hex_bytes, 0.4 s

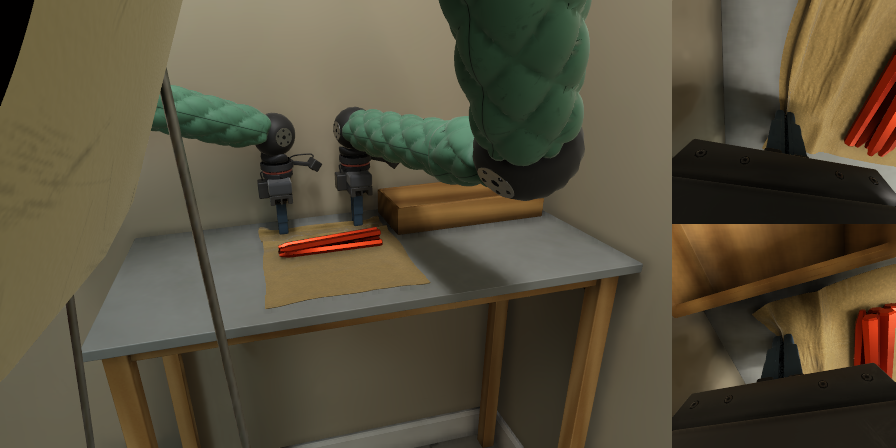R 30 387 987, 0 100 1, 19 1 -98, 3. L -136 387 956, 0 100 1, 18 1 -98, 2. Base. Camera 400, -2 37 93, 100 5 0

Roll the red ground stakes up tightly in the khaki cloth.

7FB8108008127F87FEFFF7FE80C800800800800FFF800800800
